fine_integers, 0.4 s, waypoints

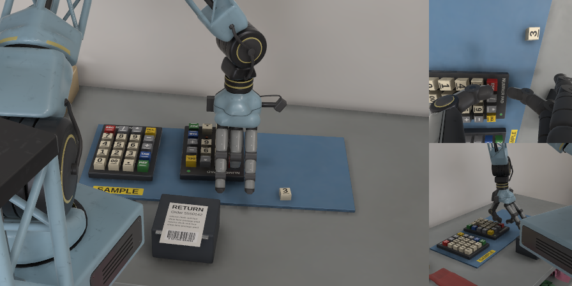R 653 -73 57, -7 -2 -100, -92 -39 7, 25, tips 0 -26 158, 30 112 167, 0 22 160, -30 110 168. Camera -520 -524 998, 75 32 -58, 41 -91 3
65287,-7309,5654,25702,-17014,-681,2463,0,-2585,15826,3034,11204,16685,0,2208,15992,-3034,10989,16810

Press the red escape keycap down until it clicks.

64770,-7488,3562,25471,-16832,-947,2405,0,-2496,15844,3034,12439,15775,0,2236,15982,-3034,12391,15729
